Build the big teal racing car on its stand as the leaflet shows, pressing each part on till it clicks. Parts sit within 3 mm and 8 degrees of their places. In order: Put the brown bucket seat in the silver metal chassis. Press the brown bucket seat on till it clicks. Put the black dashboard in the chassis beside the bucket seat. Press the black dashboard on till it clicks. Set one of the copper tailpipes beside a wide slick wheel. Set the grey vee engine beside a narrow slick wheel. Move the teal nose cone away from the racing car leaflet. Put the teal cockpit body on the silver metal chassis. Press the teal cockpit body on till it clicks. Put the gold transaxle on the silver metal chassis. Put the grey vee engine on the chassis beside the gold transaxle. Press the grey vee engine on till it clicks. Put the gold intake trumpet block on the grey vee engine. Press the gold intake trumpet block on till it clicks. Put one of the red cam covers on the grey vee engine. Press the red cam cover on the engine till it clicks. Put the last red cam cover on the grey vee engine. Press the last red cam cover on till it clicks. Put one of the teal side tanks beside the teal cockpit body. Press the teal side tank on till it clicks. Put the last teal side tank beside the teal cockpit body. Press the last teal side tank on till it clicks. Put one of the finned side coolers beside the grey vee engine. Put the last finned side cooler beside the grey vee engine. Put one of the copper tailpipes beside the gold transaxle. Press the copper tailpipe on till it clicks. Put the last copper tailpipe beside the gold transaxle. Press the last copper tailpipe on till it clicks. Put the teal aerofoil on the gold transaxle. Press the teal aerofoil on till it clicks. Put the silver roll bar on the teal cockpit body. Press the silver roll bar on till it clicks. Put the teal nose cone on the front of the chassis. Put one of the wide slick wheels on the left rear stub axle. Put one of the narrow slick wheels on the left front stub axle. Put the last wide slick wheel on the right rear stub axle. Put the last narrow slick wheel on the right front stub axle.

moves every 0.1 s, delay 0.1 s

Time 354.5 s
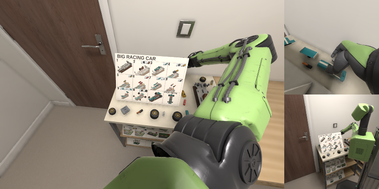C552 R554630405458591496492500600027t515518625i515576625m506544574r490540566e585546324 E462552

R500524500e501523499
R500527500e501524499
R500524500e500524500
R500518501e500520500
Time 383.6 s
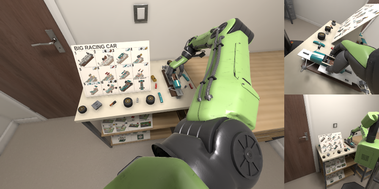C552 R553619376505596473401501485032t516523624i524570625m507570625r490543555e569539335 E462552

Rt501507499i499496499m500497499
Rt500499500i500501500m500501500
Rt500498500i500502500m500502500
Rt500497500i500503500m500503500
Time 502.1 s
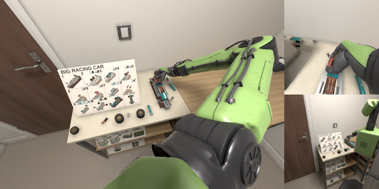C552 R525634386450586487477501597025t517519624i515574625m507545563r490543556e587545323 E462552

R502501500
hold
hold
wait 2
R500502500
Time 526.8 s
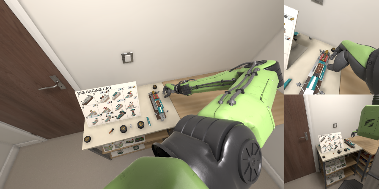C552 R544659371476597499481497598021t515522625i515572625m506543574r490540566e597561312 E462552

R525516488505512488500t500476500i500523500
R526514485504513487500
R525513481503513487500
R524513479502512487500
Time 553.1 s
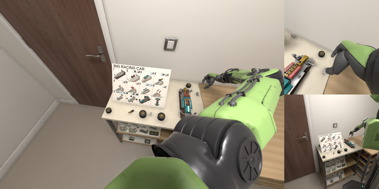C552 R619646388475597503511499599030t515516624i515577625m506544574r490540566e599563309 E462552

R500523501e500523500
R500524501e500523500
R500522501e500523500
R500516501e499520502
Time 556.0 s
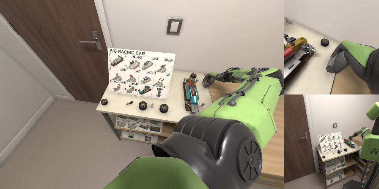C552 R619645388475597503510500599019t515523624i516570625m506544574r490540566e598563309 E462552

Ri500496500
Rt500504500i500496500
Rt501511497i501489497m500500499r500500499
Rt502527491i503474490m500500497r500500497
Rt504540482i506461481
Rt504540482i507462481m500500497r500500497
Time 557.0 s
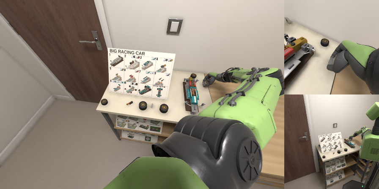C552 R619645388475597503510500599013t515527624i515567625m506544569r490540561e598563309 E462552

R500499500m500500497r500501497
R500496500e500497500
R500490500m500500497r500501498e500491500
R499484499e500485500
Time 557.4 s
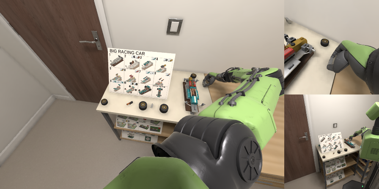C552 R619645388475597503510500599013t515527624i515567625m506544566r490541557e598562309 E462552

R499479499m500501498r500501499e500479500
R499475499e500477500
R500471499e499475502
R499470499e499475502
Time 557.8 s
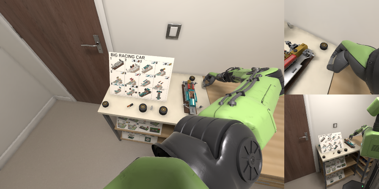C552 R619644388474597503510500599014t515527624i515567625m506545564r490542556e598561309 E462552

R499474499e499476501
R499475499e500477500
R499476498e500477500
R499475499e500477500
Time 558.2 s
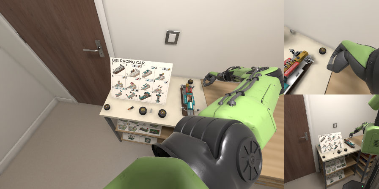C552 R619644388474597502510501600014t515527624i515567625m506545563r490542556e598561310 E462552

R499474499e500476501
R499475499e500477500
R498476498e500477500
R498475498t504539482m500500499r499501499e500477500
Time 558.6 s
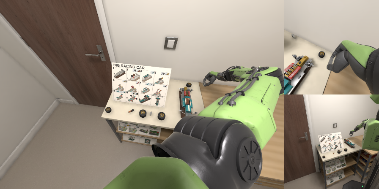C552 R619644389474597502510501600014t515527624i515567625m506545563r490542556e598561310 E462552

R499475499e500477500
R499475499e500477500
R499476498e500477500
R499475498e500477500
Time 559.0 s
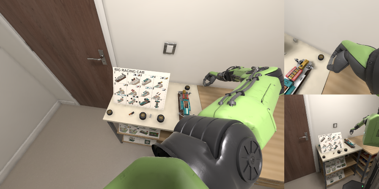C552 R619644389474597502510501600014t515527624i515567625m506545563r489543555e598561310 E462552

R499476498e500477500
R499479499e500478499
R499484499e501481498
R499490499e501489499
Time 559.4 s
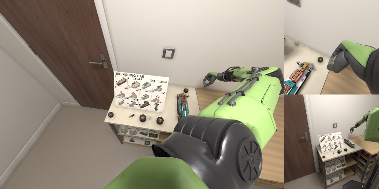C552 R619645388474597502510500599014t515527624i515567625m506545563r489543555e598562309 E462552

hold
hold
R500501500
R495509496500500501500
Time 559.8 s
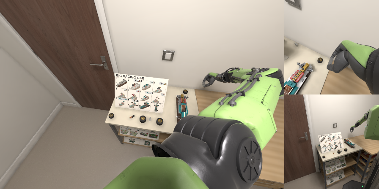C552 R619645388474597503510500599014t515527624i515567625m506545563r489543555e599563309 E462552

R489519491500501501500
R482531486500501502500
R476537483501502502500
R471539480501502502500
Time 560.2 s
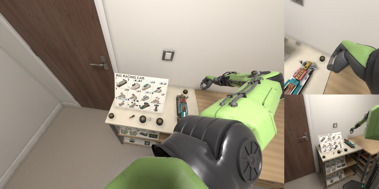C552 R613654384472596503511500599014t515527624i515567625m506545563r489543555e601567305 E462552

R469535480500502502500
R470530482500501502500
R474523485500501502500
R479516489
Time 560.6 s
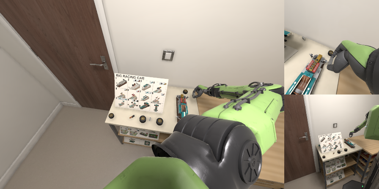C552 R601669376470595504514500599014t515527624i515567625m506545563r489543555e602574299 E462552

R485511492500501501500
R492505496
hold
hold
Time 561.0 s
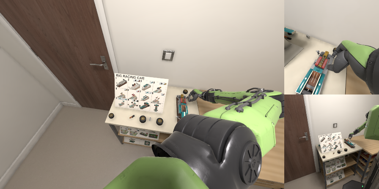C552 R596673374469595505515500599014t515527624i515567625m506545563r489543555e603575297 E462552

R500500500
hold
R500505500e500505500
R500513500e500513501
R500521500e500521500
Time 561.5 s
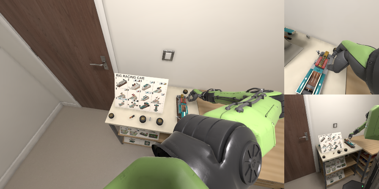C552 R596673374469595505515500599014t515527624i515567625m506545563r489543555e603577297 E462552

R500523500e500524500
R500521501e500521501
R500514501e500514501
hold
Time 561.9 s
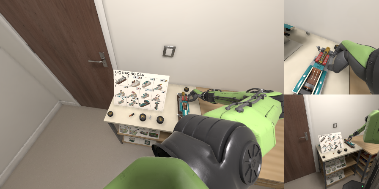C552 R596673374469595505515500599014t515527624i515567625m506545563r489543555e602576297 E462552

hold
hold
hold
hold
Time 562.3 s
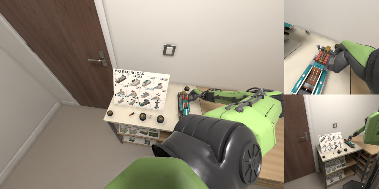C552 R596673374469595505515500599014t515527624i515567625m506545563r489543555e603575297 E462552

hold
R500503499e500503500
R500506499e500506500
R500505500e500506500
hold
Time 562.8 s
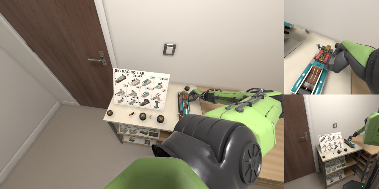C552 R596673374469595505515500599014t515527624i515567625m506545563r489543555e603575297 E462552

hold
hold
hold
R500501500
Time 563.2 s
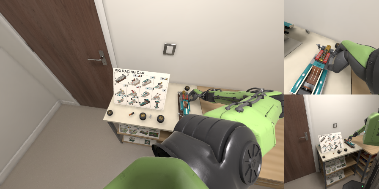C552 R596673374469595505515500599014t515527624i515567625m506545563r489543555e603575297 E462552

R500502500
R500504499
R501505499e500504500
R501506499t503540482e500505501
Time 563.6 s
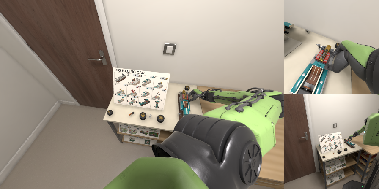C552 R596672374469595505515500599014t515527624i515567625m506545563r489543555e603575298 E462552

R501508500e500506500
R501502502e500500500
Rt505540481
hold
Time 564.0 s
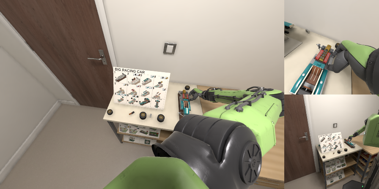C552 R596672374469595505515500599014t516526624i515566625m506545563r489543555e603575298 E462552

R501501501
Ri507462481
hold
R500501501500500500500
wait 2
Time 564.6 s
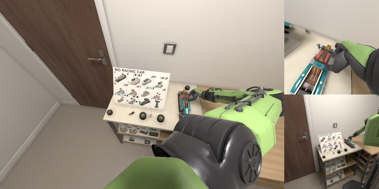C552 R596672374469595504515500599014t516526624i516566625m506545563r489543555e603575298 E462552

hold
Rt501522493i503479493
Rt501500500i500499500
Rt500499500i500502500
Rt500498500i500503500
Rt500498500i500504500
Rt500494499i500506500m500499503r500499503
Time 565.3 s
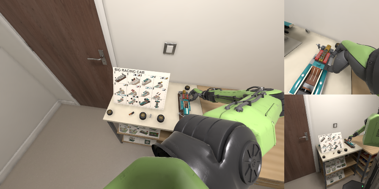C552 R596672374469595504515500599019t516522624i516568625m506545563r489543555e602575298 E462552

Rt499495500i500504501m500499506r500499505
Rm500500507
Rm500500506r501499505
Rt498498501m500500506r501499505
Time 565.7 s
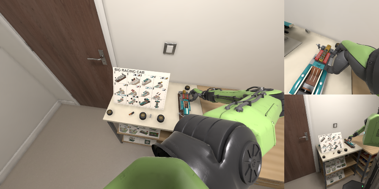C552 R596672374469595505515500599024t516520624i516573626m506544569r489542560e602575298 E462552

Ri499500500
Rr500499503
Rt498497500r500499502
R500498499
R500492499e500492500
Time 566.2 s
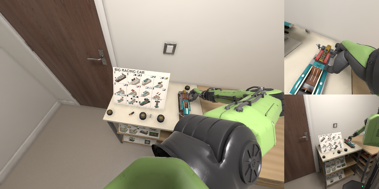C552 R595672374469595504515500599023t515520625i515573626m507544574r490540566e603574298 E462552

R500483500e500483500
R500475500t501500500e500476502
R500471499t501502500e500472503
R500472499e500473503
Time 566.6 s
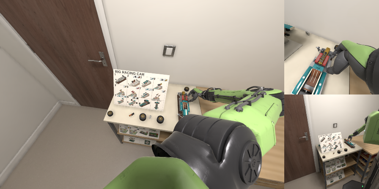C552 R596671375469595504515501599026t514518624i515573626m507544574r490540566e602572299 E462552

R499476499e500477500
R499483499e500485496
hold
hold
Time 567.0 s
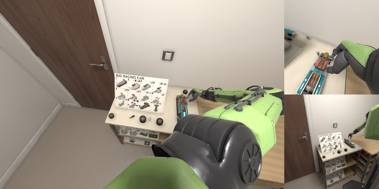C552 R595672374469595504515500599024t515519624i515573626m507544574r490540566e602575298 E462552

hold
hold
R500499500
R500499500500499500500t500497500i500504500
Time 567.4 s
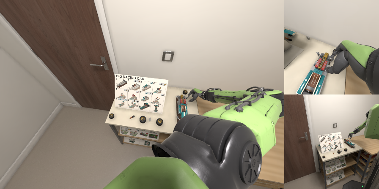C552 R596672374469595505515500599024t515519624i515573626m507544574r490540566e602575298 E462552

R498497501501496499500
R496495504502492497500
R494493507504487495500
R493491508505485494500
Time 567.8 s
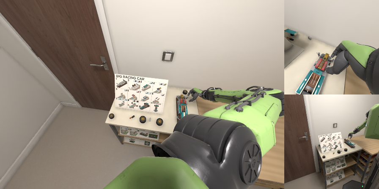C552 R595671376471596504507498600029t515517624i515577626m507544574r490540566e602574299 E462552

R493490508505484494500
R493489508505483493500
R494490509506483493500
R493490509506484494500
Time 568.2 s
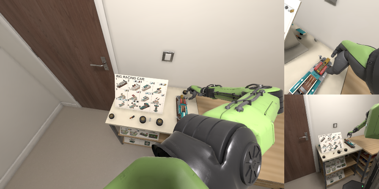C552 R592667379479598506482491598029t515517624i515577626m507544574r490540566e601573301 E462552

R493490509506484494500
R494489509506484493500
R495489508507484493500
R494488508508484494500
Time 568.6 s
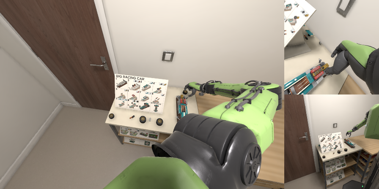C552 R590662383487599511459485590029t515517624i515577626m507544574r490540566e600571303 E462552

R494488508508484494500
R494487508508485494500
R495488508508485493500
R495487508508485493500
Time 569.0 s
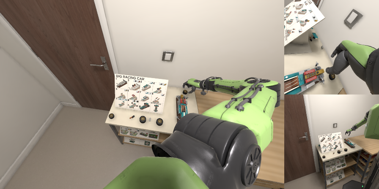C552 R588657387492598520439480576029t515517624i515577626m507544574r490540566e599570305 E462552

R495487508509485494500
R494487508509485494500
R495487508509486494500
R495486508509486494500
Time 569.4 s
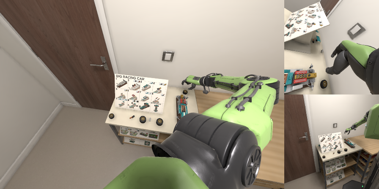C552 R586652391496595531422478558029t515517624i515577626m507544574r490540566e599568307 E462552

R496488506509488495500
R496490505507490496500
R497493503505493497500
R498495503503495498500
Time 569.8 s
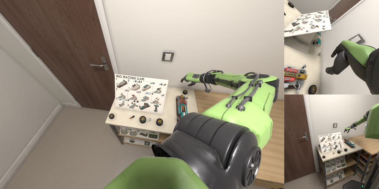C552 R584648394497591541412478542029t515517624i515577626m507544574r490540566e598568308 E462552

R499498502502497499500
R500499501
hold
hold
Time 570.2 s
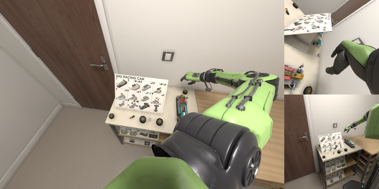C552 R584646394496590543410478538029t515517624i515577626m507544574r490540566e598567309 E462552

hold
hold
B504500506
B515500521
R497500501 B529501539
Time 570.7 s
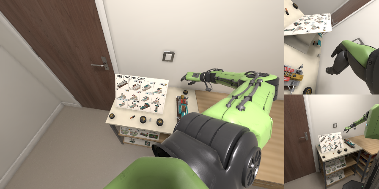C551 R584646395496590543410477538029t515517624i515577626m507544574r490540566e596568310 E462552

B538502551
B538502551
R496500502 B531501540
B517500521
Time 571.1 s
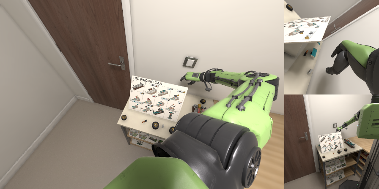C552 R584647393497591542410479538029t515517624i515577626m507544574r490540566e600567306 E462552

R506497492
R507497493
R504499497
hold
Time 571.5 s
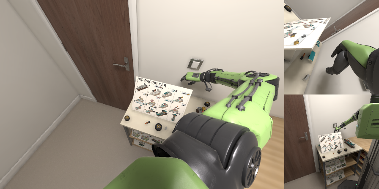C551 R584646395496590543410478538029t515517624i515577626m507544574r490540566e597567310 E462552

hold
hold
hold
hold
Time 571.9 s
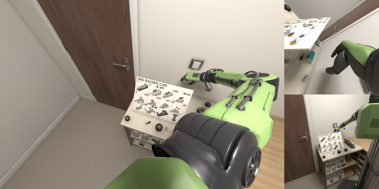C552 R584646394496590543410478538029t515517624i515577626m507544574r490540566e598567308 E462552

hold
hold
R499501501
R500504500e500505500
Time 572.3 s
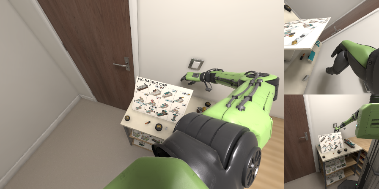C552 R584647394496590543410478538029t515517624i515577626m507544574r490540566e598567308 E462552

R500510499e500511500
R500518500e500518500
R500524501e500523499
R500529501e501527498
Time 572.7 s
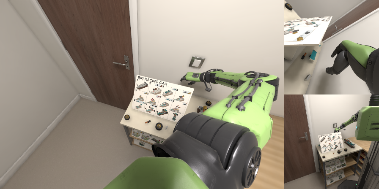C552 R584647394496590543410478538029t515517624i515577626m507544574r490540566e598568308 E462552

R500528500e501526498
R500526500e500525499
R500524501e500523500
R500523502e500523500
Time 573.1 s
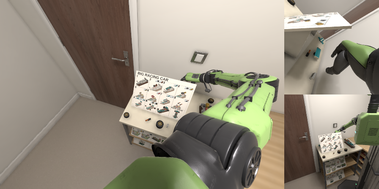C552 R584648394497590544410478539029t515517624i515577626m507544574r490540566e598568308 E462552

R500523502e500523500
R500524501e500523500
R500525501e500524500
R500525501e500524500
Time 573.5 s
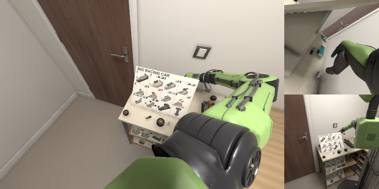C552 R584648394497590544410478539029t515517624i515577626m507544574r490540566e598568308 E462552

R500522501e500522501
R500517501e499519502
R500509501e499511502
hold
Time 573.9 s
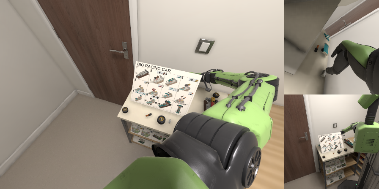C552 R584646394496590543410478538029t515517624i515577626m507544574r490540566e598567308 E462552

hold
hold
hold
hold
R501501505501503499500
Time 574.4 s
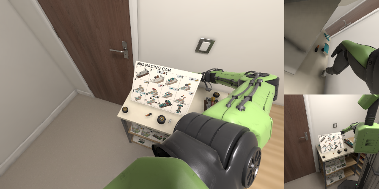C552 R584646394496590543410478538029t515517624i515577626m507544574r490540566e598567309 E462552

R503501510502506497500
R505500515504510496500
R507499518504512495500
R507499517504512495500
